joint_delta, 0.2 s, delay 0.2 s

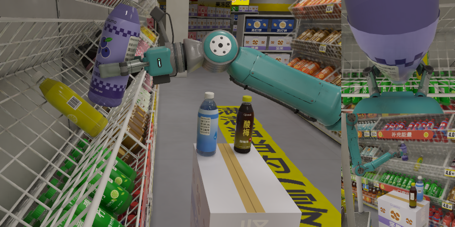R joints -31 1 112 28 -34 -25, 830 385 894, 69 71 -15, 72 -69 -1, 76. Camera 326 723 987, 65 -69 -31, -72 -69 1

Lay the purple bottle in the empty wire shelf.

R482580448383330596490
